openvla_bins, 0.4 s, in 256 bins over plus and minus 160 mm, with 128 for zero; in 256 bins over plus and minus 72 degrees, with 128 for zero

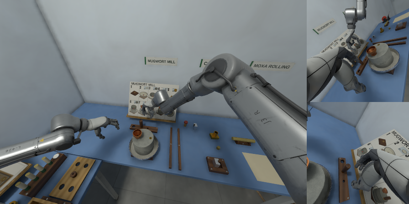R -41 101 770, -1 82 58, -72 -41 57, 44, tips 14 21 134, 26 81 135, 7 81 135, -10 43 71. L -257 180 610, 18 68 71, -72 58 -38, 76, tips 11 -5 134, 26 -97 135, 7 -96 136, -11 -44 71. Base. Camera 716, 0 -81 -59

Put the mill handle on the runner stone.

86 138 154 128 122 124 106 128 128 128 128 128 128 128 128 128 128 128 128 124 128 128 128 128 127 186 128 128 128 128 128 128 128 128 128 128 128 128 128 128 128
